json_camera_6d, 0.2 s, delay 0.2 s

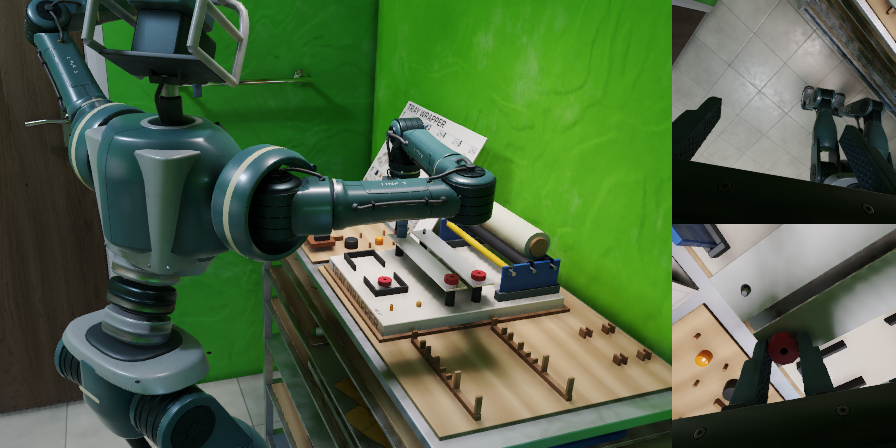R 138 10 1431, -3 93 38, 0 38 -93, 25. L -373 -328 1625, -3 93 37, 75 26 -60, 110. Base. Camera 640, 3 -93 -37
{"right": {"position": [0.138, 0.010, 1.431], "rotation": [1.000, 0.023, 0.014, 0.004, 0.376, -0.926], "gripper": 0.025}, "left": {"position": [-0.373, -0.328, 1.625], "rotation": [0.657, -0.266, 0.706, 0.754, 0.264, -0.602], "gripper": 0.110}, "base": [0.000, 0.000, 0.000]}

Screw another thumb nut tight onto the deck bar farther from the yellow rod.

{"right": {"position": [0.138, 0.010, 1.431], "rotation": [0.645, 0.307, -0.700, -0.764, 0.224, -0.606], "gripper": 0.016}, "left": {"position": [-0.373, -0.328, 1.625], "rotation": [0.657, -0.265, 0.706, 0.754, 0.264, -0.602], "gripper": 0.110}, "base": [0.000, 0.000, 0.000]}
